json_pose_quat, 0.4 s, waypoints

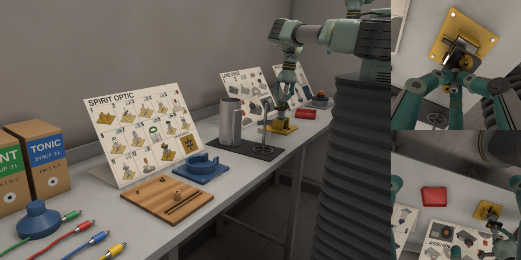R 394 -383 371, 0 0 -100, 0 100 0, 142, tips 0 -82 147, 71 41 147, -71 41 147. L 528 -88 146, 3 11 -99, -31 -94 -11, 7, tips 0 10 146, 10 -6 148, -11 -6 147. Base. Camera -298 1084 458, 75 -58 -32, -61 -79 -1
{"right": {"position": [0.394, -0.383, 0.371], "rotation": [0.000, 0.000, -1.000, -0.001], "gripper": 0.142, "thumb": [0.000, -0.082, 0.147], "index": [0.071, 0.041, 0.147], "middle": [-0.071, 0.041, 0.147]}, "left": {"position": [0.528, -0.088, 0.146], "rotation": [0.056, -0.986, 0.159, -0.007], "gripper": 0.007, "thumb": [0.000, 0.010, 0.146], "index": [0.010, -0.006, 0.148], "middle": [-0.011, -0.006, 0.147]}, "base": [0.000, 0.000, 0.000]}

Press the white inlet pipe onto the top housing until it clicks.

{"right": {"position": [0.394, -0.382, 0.371]}, "left": {"position": [0.527, -0.088, 0.133], "gripper": 0.000, "thumb": [0.000, -0.002, 0.140], "index": [-0.009, 0.005, 0.136], "middle": [0.006, 0.003, 0.136]}}
